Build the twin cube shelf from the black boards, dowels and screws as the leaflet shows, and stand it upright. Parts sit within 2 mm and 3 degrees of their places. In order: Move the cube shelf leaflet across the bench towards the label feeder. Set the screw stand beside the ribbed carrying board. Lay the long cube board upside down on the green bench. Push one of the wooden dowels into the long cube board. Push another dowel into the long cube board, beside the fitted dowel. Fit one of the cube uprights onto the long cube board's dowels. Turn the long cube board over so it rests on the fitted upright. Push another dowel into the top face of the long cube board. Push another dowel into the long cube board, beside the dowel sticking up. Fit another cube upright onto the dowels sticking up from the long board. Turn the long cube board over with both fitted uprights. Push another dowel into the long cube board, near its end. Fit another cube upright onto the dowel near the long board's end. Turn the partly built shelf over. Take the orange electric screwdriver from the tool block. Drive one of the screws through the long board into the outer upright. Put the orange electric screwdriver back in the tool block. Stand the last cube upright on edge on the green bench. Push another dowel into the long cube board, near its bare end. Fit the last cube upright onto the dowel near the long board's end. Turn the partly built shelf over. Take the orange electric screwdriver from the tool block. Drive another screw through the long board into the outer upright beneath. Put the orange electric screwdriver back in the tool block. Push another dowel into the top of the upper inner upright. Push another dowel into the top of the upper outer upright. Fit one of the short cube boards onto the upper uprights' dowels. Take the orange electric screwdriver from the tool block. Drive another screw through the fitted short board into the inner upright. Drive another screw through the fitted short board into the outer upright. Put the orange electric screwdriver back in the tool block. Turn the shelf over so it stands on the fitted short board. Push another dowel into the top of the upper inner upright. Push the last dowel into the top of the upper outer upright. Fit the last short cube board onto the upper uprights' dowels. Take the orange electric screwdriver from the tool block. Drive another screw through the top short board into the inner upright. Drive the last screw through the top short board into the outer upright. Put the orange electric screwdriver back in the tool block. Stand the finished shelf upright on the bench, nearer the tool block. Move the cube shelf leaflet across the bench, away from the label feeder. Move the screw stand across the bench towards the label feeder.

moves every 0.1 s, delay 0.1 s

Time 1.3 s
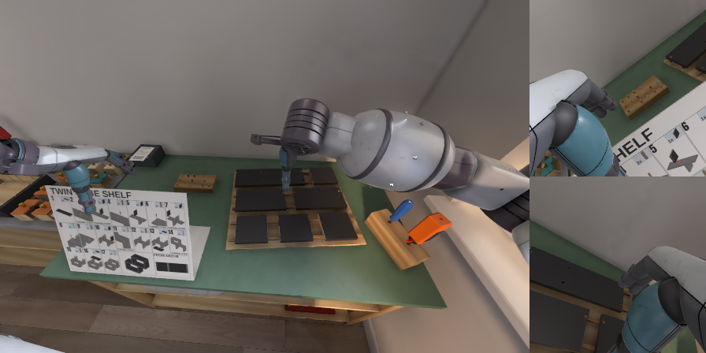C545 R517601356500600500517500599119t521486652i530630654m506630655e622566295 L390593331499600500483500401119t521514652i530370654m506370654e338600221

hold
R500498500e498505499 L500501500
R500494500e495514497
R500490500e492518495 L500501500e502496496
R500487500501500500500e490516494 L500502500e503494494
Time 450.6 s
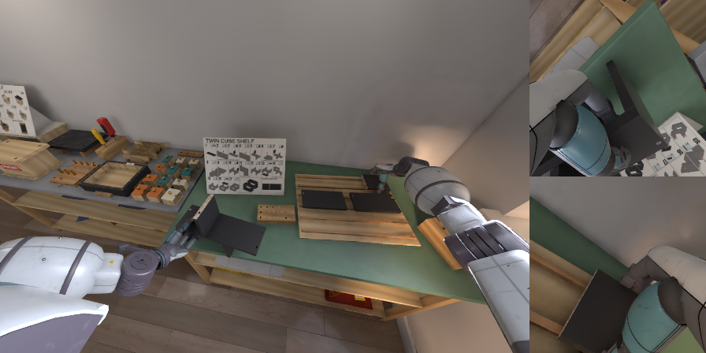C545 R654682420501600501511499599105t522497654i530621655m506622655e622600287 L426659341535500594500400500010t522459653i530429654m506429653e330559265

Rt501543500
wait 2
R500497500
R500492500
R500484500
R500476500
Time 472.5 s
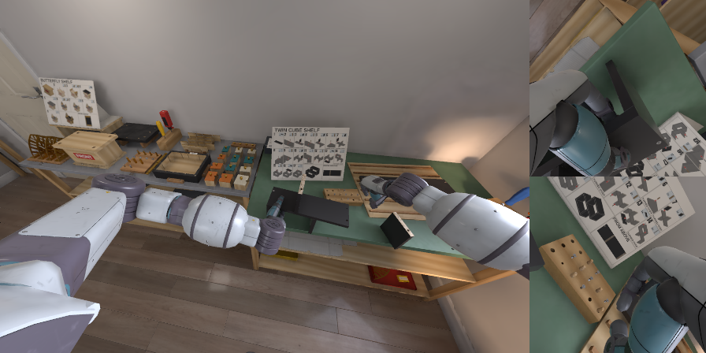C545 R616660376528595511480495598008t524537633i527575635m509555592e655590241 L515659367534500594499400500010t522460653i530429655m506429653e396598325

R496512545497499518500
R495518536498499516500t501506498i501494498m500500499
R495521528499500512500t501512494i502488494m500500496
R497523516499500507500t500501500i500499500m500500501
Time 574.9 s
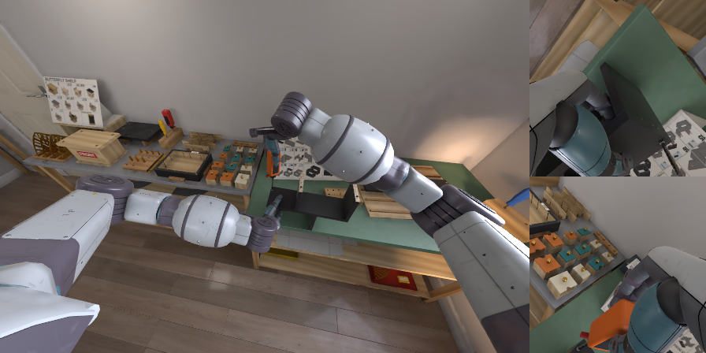C545 R505607381501600501481499598035t512529652i531581653m507587655e607591306 L513659367543499590500400499029t522467654i530417655m506419655e390597323

Lt500495500i500505500m500506500
Lt500494500i500506500m500506500
R502516500 Lt500494500i500506500m500506500
Lt500499500i500506500m500506500
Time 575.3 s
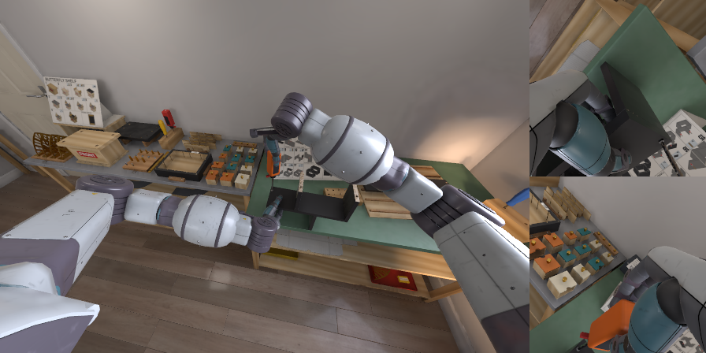C545 R505607382501600501481499598035t511529652i531581653m507587655e607591306 L513658367543499590500400499015t522461654i530424655m506427655e390597323

Lt500500499i500506500m500502499
R502516501 Li500506500
Lt500495499i500501500m500503499
Lt500490498i500503498m500504499
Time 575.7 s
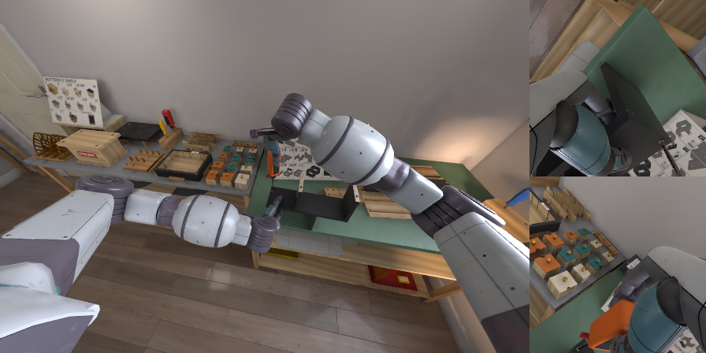C545 R505607381501600501481499598035t510529652i531581653m507587654e607591306 L513659367543499590500400499013t522462654i530429655m505429655e390597323

Lt501484496i499507497m501506498
Lt501482495i499510496m501507497
hold
hold
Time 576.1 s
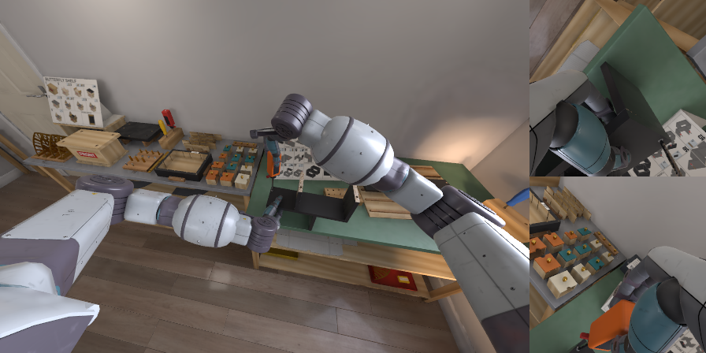C545 R505608382501600501481499598035t510529652i531580653m507587655e607591305 L513658367543499590500400499010t522460654i530429655m506429655e390597323

hold
hold
hold
hold
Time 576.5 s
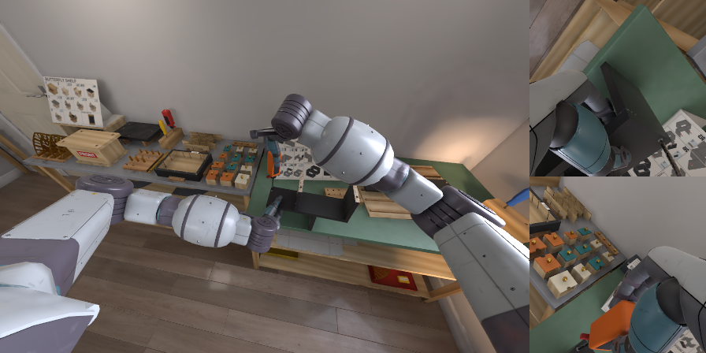C545 R505608381501600501481499598035t508529651i531580653m507588655e607591305 L513658367543499590500400499010t522460654i529430655m506429655e390597323

hold
hold
hold
hold
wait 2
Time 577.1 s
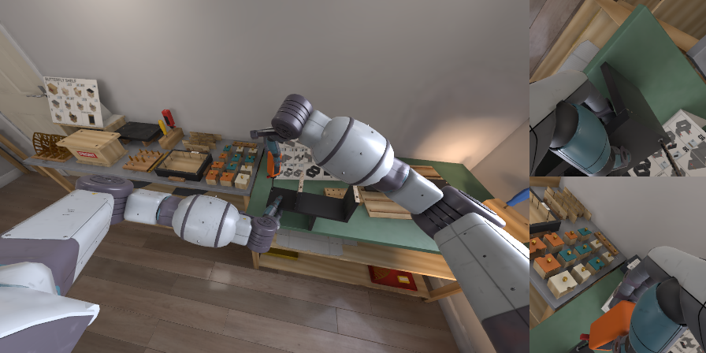C545 R505608381501600502481499598035t508529651i531579653m507588655e607591305 L513658367543499590500400499010t522460654i529429655m506429655e390597323

hold
R501510500
R501507500
R501504500
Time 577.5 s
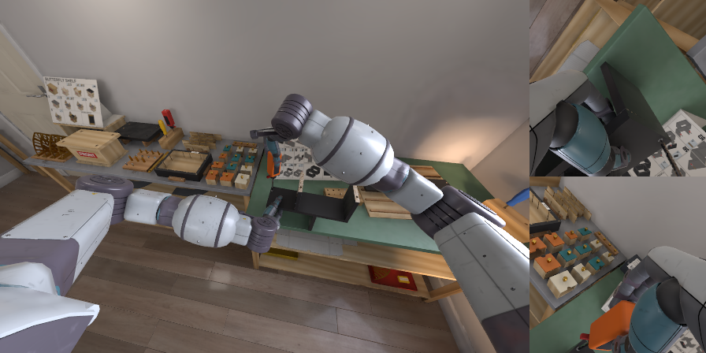C545 R505608381501600501481499598035t509528652i531580653m507587655e607591305 L513658367543499590500400499010t522460654i529430655m506429655e390597323

R502501501
R502498501
R501495500t511542486m500484495
R500492500
